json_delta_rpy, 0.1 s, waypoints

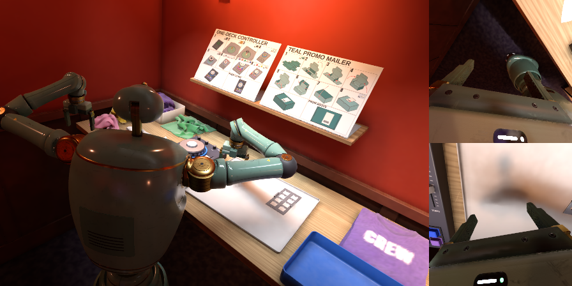R 427 -334 94, 0 0 -100, -13 -99 0, 108. L 366 399 199, 0 0 -100, 0 -100 0, 110. Base. Camera -673 -365 826, 87 10 -49, 18 -98 11

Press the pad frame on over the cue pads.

{"right": {"position": {"x": -22.8, "y": -103.6, "z": -6.6}, "rotation": {"roll": -0.2, "pitch": 0.1, "yaw": -11.0}}, "left": {"position": {"x": -0.1, "y": -0.2, "z": 0.1}, "rotation": {"roll": -0.3, "pitch": -0.1, "yaw": 0.0}}}
